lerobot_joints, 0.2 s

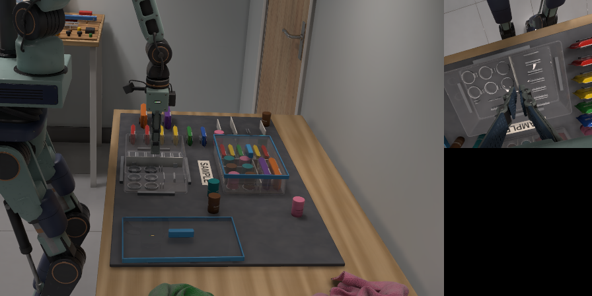R joints 36 34 16 131 -30 18 6, 361 -128 80, 0 0 -100, 0 100 0, 10. Torso joints 406. Base. Camera 298 -1783 822, 14 90 -41, 99 -12 8
{"j1.pos": 35.8, "j2.pos": 33.5, "j3.pos": 16.2, "j4.pos": 131.3, "j5.pos": -29.9, "j6.pos": 18.1, "j7.pos": 6.1, "grip.pos": 7, "t1.pos": 406.4, "forward.pos": 0.0, "left.pos": 0.0, "turn_left.pos": 0.0}

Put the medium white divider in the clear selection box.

{"j1.pos": 36.5, "j2.pos": 30.0, "j3.pos": 20.0, "j4.pos": 130.1, "j5.pos": -26.1, "j6.pos": 23.3, "j7.pos": 9.0, "grip.pos": 13, "t1.pos": 406.5, "forward.pos": -0.1, "left.pos": -0.2, "turn_left.pos": 0.0}
